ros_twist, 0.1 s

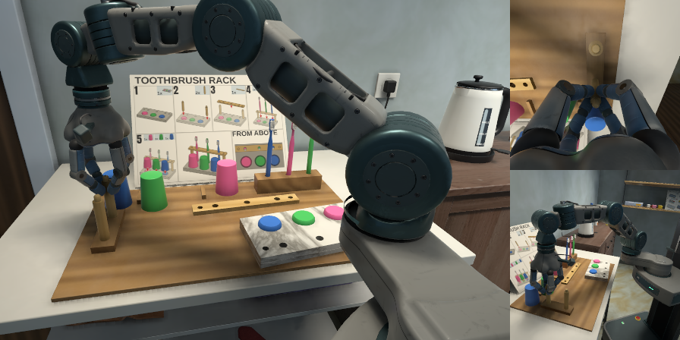R 674 39 855, 0 0 -100, 99 13 0, 12, tips 0 -15 157, 16 0 157, 0 17 157, -15 0 157. Base. Camera 87 300 1147, 58 -71 -40, -77 -64 3

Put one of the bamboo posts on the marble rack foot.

twist: {linear: {x: 0.000, y: 0.000, z: 0.000}, angular: {x: 0.00, y: 0.00, z: 0.00}}
gripper: {position: 0.000}
thumb: {thumb_x: 0.000, thumb_y: 0.000, thumb_z: 0.000}
index: {index_x: 0.000, index_y: 0.000, index_z: 0.000}
middle: {middle_x: 0.000, middle_y: 0.000, middle_z: 0.000}
ring: {ring_x: 0.000, ring_y: 0.000, ring_z: 0.000}
cmd_vel: {linear: {x: 0.000, y: 0.000}, angular: {z: 0.00}}
